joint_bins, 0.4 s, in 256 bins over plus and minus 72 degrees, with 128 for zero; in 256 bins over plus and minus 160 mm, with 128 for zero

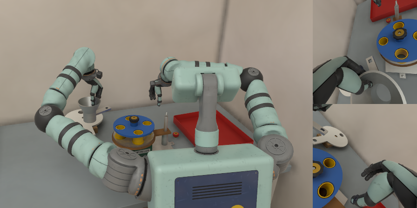R joints 128 39 -82 89 108 -89 95, 570 47 222, 1 1 -100, 98 21 1, 47, tips 12 10 105, 20 69 106, 6 69 105. L joints 98 72 -50 79 139 -123 41, 576 302 218, -31 18 -93, -77 53 36, 0, tips 13 -34 103, 20 -42 105, 6 -43 104. Torso joints 143. Base. Camera -592 305 812, 87 -19 -45, -19 -98 5

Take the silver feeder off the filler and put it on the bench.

145 100 118 106 145 112 163 159 128 126 128 128 129 128 128 129 128 112 138 133 118 117 139 113 0 128 128 128 128 128 128 128 128 128 128 128 128 128
